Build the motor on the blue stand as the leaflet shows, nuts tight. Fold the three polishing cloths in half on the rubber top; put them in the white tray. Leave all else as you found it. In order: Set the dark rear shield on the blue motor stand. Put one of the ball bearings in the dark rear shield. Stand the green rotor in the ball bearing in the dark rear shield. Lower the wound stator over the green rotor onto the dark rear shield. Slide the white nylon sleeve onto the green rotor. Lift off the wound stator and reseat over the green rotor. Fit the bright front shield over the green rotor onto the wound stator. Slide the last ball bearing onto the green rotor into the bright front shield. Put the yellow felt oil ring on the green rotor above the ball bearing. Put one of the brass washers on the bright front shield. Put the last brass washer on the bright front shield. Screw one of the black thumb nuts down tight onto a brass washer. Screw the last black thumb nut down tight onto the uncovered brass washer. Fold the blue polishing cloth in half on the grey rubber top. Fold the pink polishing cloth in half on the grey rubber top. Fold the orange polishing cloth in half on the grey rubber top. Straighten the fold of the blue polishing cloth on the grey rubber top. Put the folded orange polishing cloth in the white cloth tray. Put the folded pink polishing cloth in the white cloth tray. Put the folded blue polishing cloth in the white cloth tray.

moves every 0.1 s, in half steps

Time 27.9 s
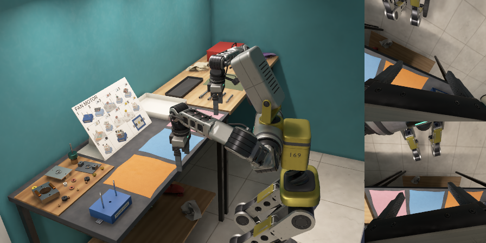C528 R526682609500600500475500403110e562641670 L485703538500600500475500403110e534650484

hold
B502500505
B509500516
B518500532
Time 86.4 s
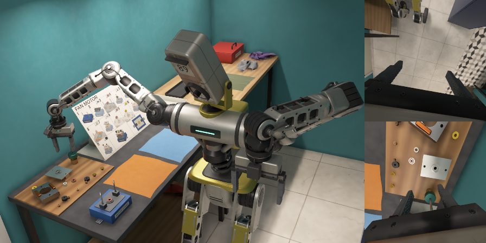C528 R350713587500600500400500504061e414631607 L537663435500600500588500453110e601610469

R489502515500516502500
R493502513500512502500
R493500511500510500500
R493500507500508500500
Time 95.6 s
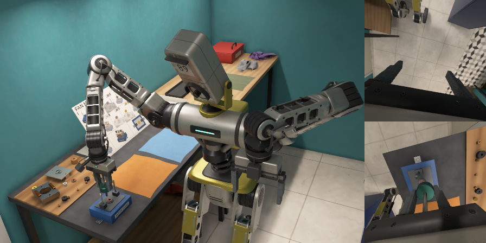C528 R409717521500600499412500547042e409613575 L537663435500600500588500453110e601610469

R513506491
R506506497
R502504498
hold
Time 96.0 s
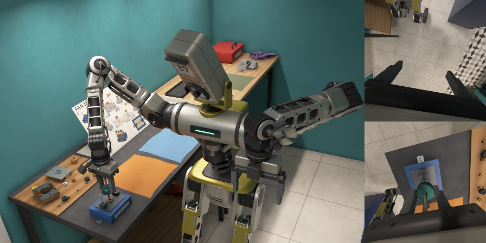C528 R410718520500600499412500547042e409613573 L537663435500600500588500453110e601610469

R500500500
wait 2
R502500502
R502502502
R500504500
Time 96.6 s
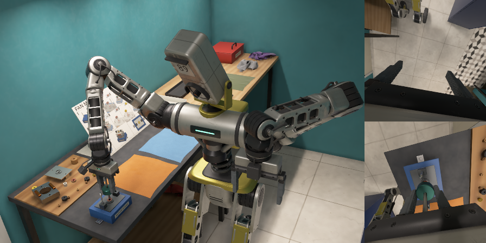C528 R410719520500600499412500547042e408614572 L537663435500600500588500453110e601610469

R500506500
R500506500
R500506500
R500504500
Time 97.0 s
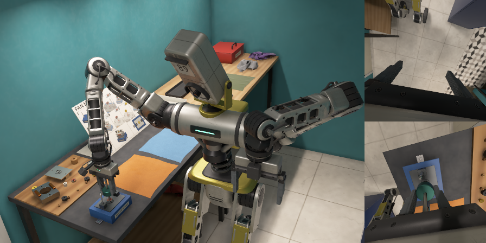C528 R410721520500600499412500547042e408614571 L537663435500600500588500453110e601610469

R500502500
hold
hold
hold
R502502500
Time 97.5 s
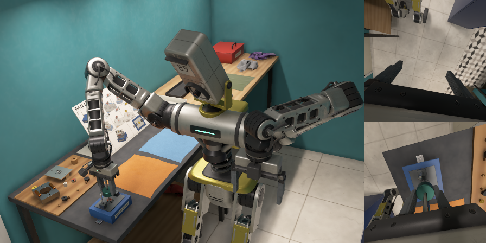C528 R410721520500600499412500547042e408614571 L537663435500600500588500453110e601610469

R502504500
R500504500
R500506500
R500506500
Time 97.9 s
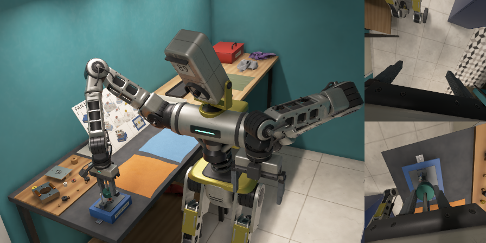C528 R410723520500600499412500547042e407615570 L537663435500600500588500453110e601610469

R500506500
R500504500
R500502500
hold
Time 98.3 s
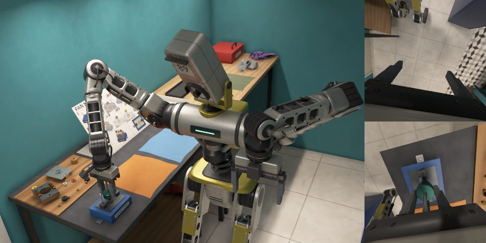C528 R410724520500600499412500547042e407615569 L537663435500600500588500453110e601610469

hold
R500502500
R500504500
R500506500
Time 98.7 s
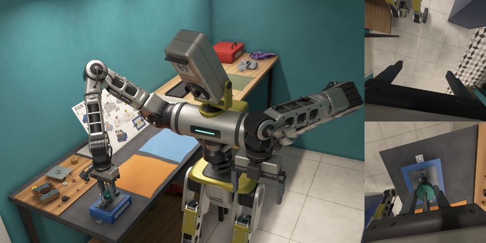C528 R410725520500600499412500547042e406616568 L537663435500600500588500453110e601610469

R500506500
R500504500
R500502500
hold
hold
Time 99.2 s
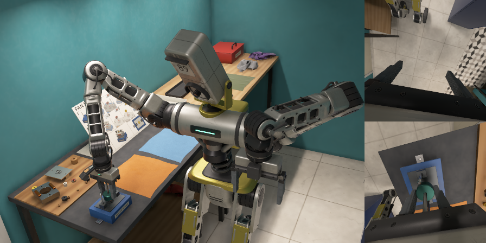C528 R410726520500600499412500547042e406616568 L537663435500600500588500453110e601610469

R500502500500500500520
hold
R500500500
hold
hold
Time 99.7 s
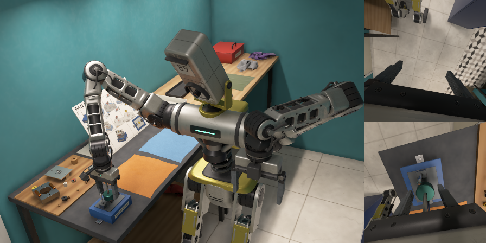C528 R410726520500600499412500547062e406616568 L537663435500600500588500453110e601610469

hold
R500494500
R502488500500500500504
R502480500
R500474500500500500504
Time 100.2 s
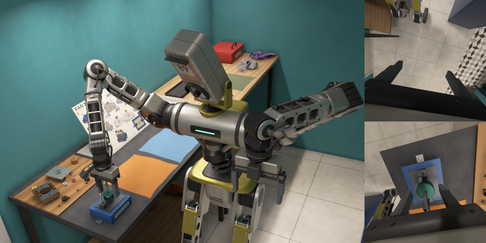C528 R410723520500600499412500547066e407615569 L537663435500600500588500453110e601610469

R500468500
R500462500502500500506
R500454500
R500452500500500500503
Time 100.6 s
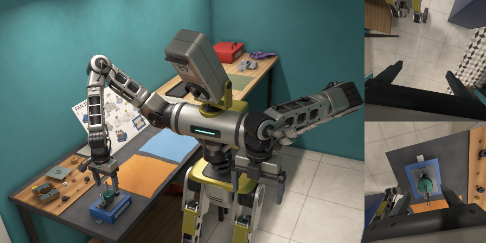C528 R410716520500600500412500547076e410612575 L537663435500600500588500453110e601610469

R500458500
R500466500e508500525
R498476500e503504518
R500486500
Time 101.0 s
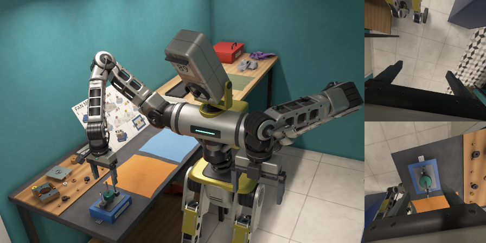C528 R410707520500600499412500547079e412612580 L537663435500600500588500453110e601610469

R500494500
R500498500502500500500
hold
hold
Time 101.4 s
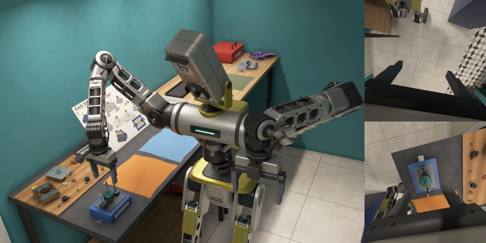C528 R410706520500600500412500547079e412612580 L537663435500600500588500453110e601610469

hold
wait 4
R490498503500496500500
R479498508500490500500
R467498511500486500500
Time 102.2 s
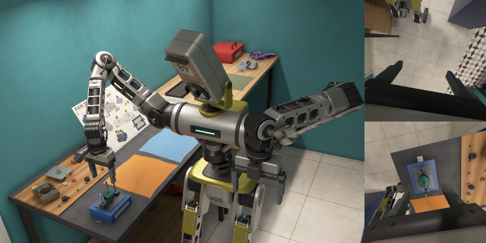C528 R408706521500600500410500544079e412612582 L537663435500600500588500453110e601610469

R457498515500482500500
R444496520500476500500
R438496523500472500503
R434498523500470500500
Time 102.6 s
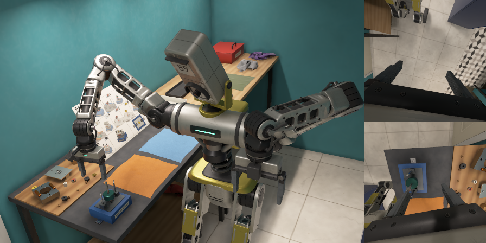C528 R397705525500600500404500528082e410618588 L537663435500600500588500453110e601610469

R432500523500468500500
R434504523502468500500
R436506521502468502503
R438508519500468502500
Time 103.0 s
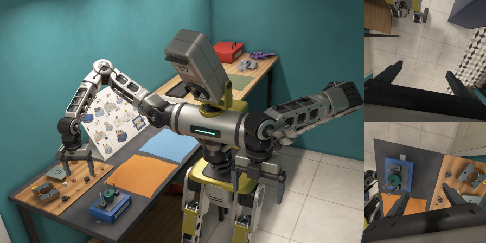C528 R382706530500600500400500504085e408624592 L537663435500600500588500453110e601610469

R438510517500468500500
R438512517500468500500
R438512517500468500504
R440510519500468502500
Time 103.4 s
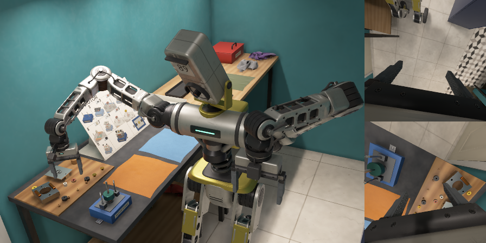C528 R371708533501600500401501483089e404631593 L537663435500600500588500453110e601610469

R440510519500468502500
R440512517500468500500
R438512517500468500504
R438510517502468502500
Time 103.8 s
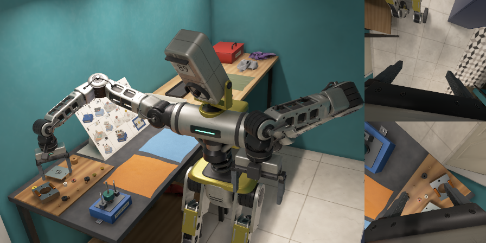C528 R356711538501600500410500457093e401639592 L537663435500600500588500453110e601610469

R440510517502468502500
R442512517500470500500
R447514516500474500503
R455522514500478502500
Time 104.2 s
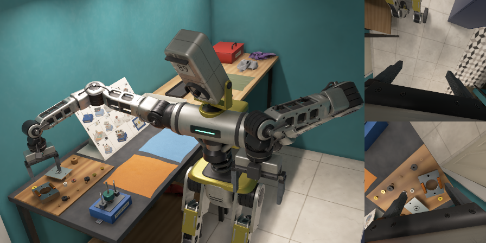C528 R343713542501600500421501438096e397645587 L537662435500600500588500453110e601610469

R461530509500480502500
R473536506500488502500
R486540505
R494536503500498500500
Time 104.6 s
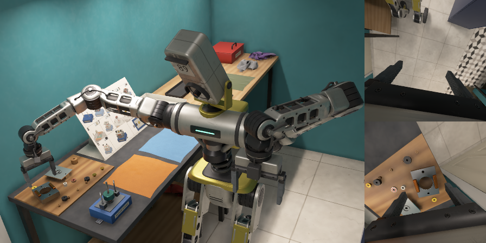C528 R337721543500600500428500431096e395647582 L537663435500600500588500453110e601610469

R498528502
R498518500
R498512500
hold
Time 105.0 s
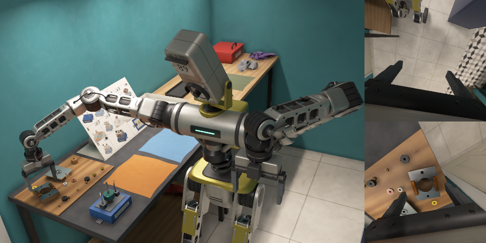C528 R337726544500600500428500431096e394648580 L537663435500600500588500453110e601610469

R500502500
hold
hold
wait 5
R500508500
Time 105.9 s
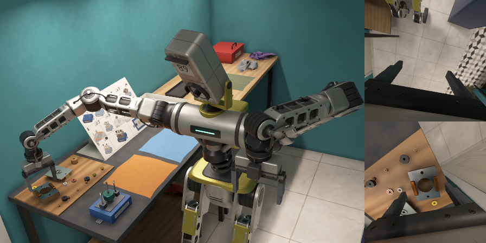C528 R337726544500600500428500431096e394648580 L537663435500600500588500453110e601610469

R500518500500500500497
R500526500
R500532500500500500497
R500534500
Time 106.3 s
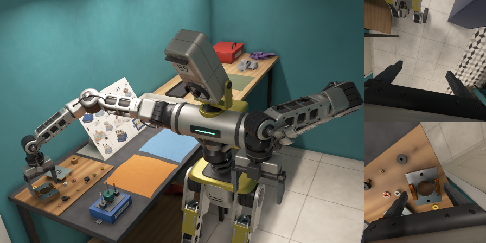C528 R337732544500600501428501431092e394649578 L537663435500600500588500453110e601610469

R500530500
R500524500
R500518500
R500512500
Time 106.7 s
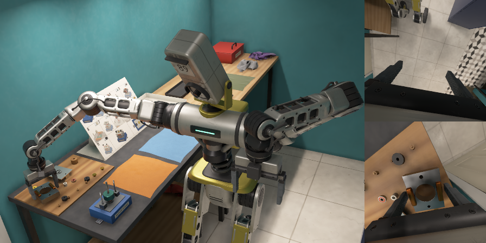C528 R337737544500600500428500431092e393651576 L537663435500600500588500453110e601610469

R500508500
hold
hold
hold
R500500500498500500460
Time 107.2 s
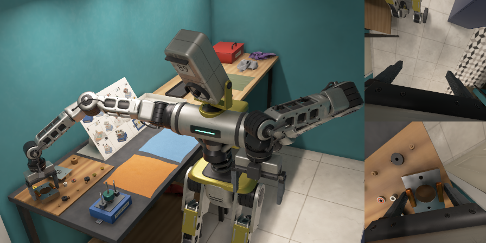C528 R337738544500600500428500431092e393651576 L537663435500600500588500453110e601610469

R500500500500500500460
R500500500500500500460
R500500500500500500490
R500500500500500500490
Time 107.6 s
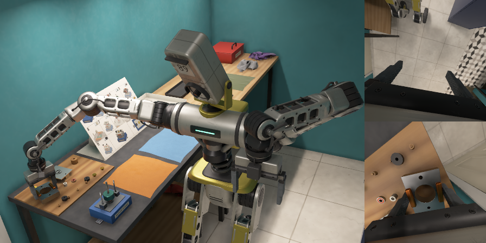C528 R337738544500600500428500431078e393651576 L537663435500600500588500453110e601610469

R500500500500500500490
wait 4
R500492500
R500484500
R500472498
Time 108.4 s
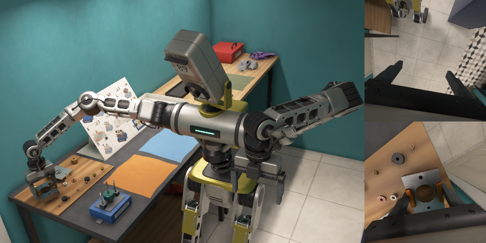C528 R337736544501600500428500431078e393651577 L537663435500600500588500453110e601610469

R500462498
R500448500500502502500
R504440500
R512436497500506500500
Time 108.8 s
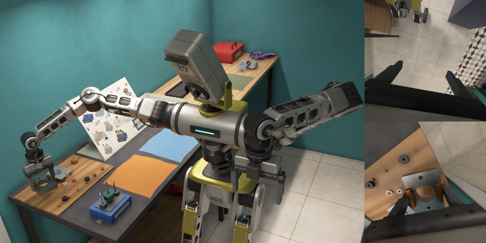C528 R337725544500600500427500432078e394648581 L537662435500600500588500453110e601610469

R523438494500514500500
R533450491500522500500
R541462487500526500500
R545470486500528500500
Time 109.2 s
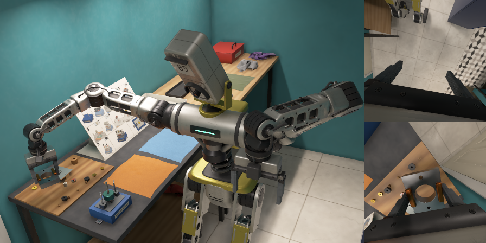C528 R345716542500600500417500445078e397647588 L537662435500600500588500453110e601610469

R547472484500528500500
R547472486500528500500e512482519
R545470488498530500500e513474515
R545472488498530500500e515462509
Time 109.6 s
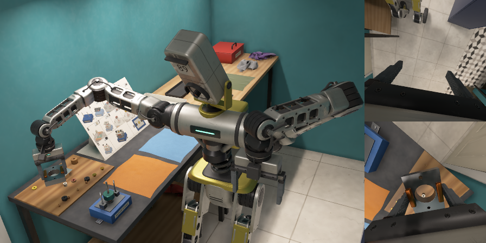C528 R355711539499600500406499465078e400642593 L537662435500600500588500453110e601610469

R547472488500528500500
R547474486500528498500
R547472486500530498500
R547474488500530500500
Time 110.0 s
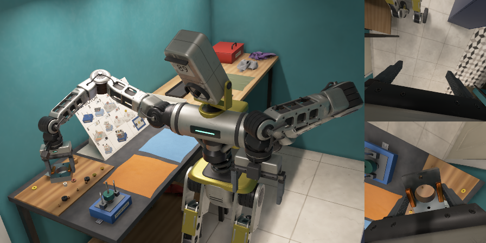C528 R365706536500600500401500487078e403635594 L537662435500600500588500453110e601610469

R547474488500528500500
R551476484500528500500
R556478482500528500500
R564482479500528500500
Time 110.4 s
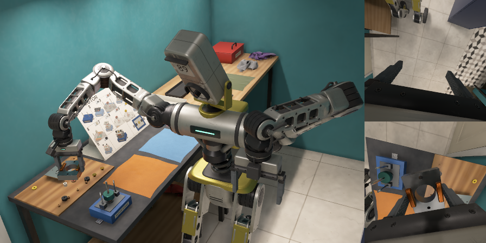C528 R375703533500600501400500505078e407628594 L537662435500600500588500453110e601610469

R570486476498528500500
R577492472500528500500
R577494472500528500500
R574496474500526498500
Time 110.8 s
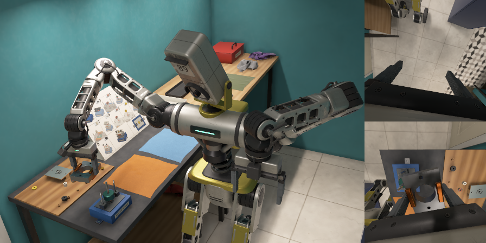C528 R391701527499600500404499527078e409622592 L537663435500600500588500453110e601610469

R570496474498524498500
R566496477500520500500
R558498479500518500500
R548506482500516500500
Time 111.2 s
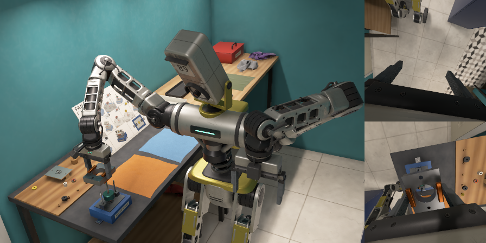C528 R406702521500600500410500543078e410618588 L537663435500600500588500453110e601610469

R537516487498512500500e500486474
R521524494e498494478
R506526498500502500500
R500524500
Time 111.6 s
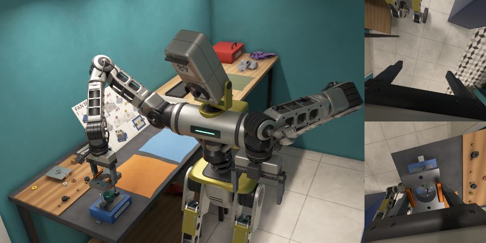C528 R410708520500600500412500547078e409616583 L537663435500600500588500453110e601610469

R500518500
R502512500
R500506500
hold
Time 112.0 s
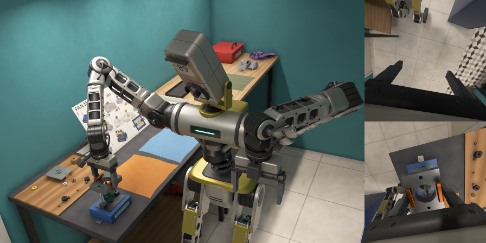C528 R410711520500600500412500547078e408617581 L537663435500600500588500453110e601610469

hold
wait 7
R502498500
R502500500
R502502500
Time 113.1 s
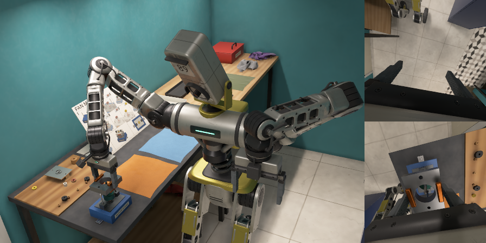C528 R410711520500600500412500547078e408617581 L537663435500600500588500453110e601610469

R502504500
R502504500
R500502500
R500500500
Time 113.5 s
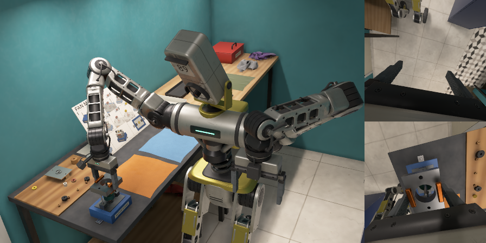C528 R410713520500600500412500547078e407618580 L537663435500600500588500453110e601610469

R500500500
hold
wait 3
R502498500
R502500500
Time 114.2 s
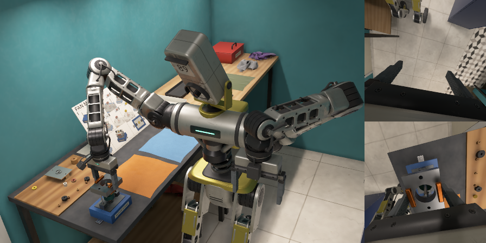C528 R410713520500600500412500547078e407618580 L537663435500600500588500453110e601610469

R500504500
R500506500
R500510500
R502512500
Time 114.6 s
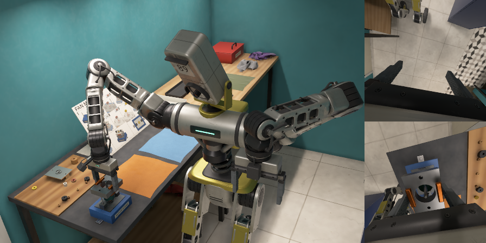C528 R410716520500600500412500547078e406618579 L537663435500600500588500453110e601610469

R502512500
R500512498
R500512500
R500510500
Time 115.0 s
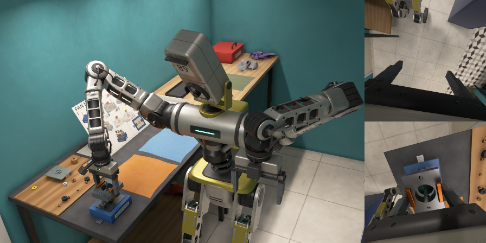C528 R410719520500600500412500547078e405620577 L537663435500600500588500453110e601610469

R500508500
R502504500
R502502500
R500500500
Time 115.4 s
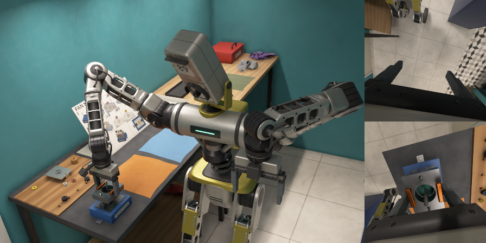C528 R410721520500600500412500547078e404620575 L537663435500600500588500453110e601610469

hold
hold
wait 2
R502498500
R502502500
